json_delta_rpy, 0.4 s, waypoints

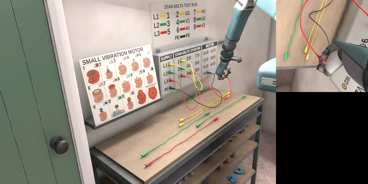R 538 -350 1020, 0 -71 -70, 57 58 -59, 0, tips 17 35 106, 19 56 109, 7 45 63. Camera -183 1025 1472, 72 -61 -33, -66 -74 -9

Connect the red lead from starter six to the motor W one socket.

{"arm": {"position": {"x": 23.2, "y": -5.4, "z": 29.9}, "rotation": {"roll": -1.2, "pitch": 9.9, "yaw": 20.8}, "thumb": {"thumb_x": 1.0, "thumb_y": 6.9, "thumb_z": -3.0}, "index": {"index_x": 1.0, "index_y": -7.5, "index_z": -4.6}, "middle": {"middle_x": 0.0, "middle_y": -0.8, "middle_z": 0.5}}}
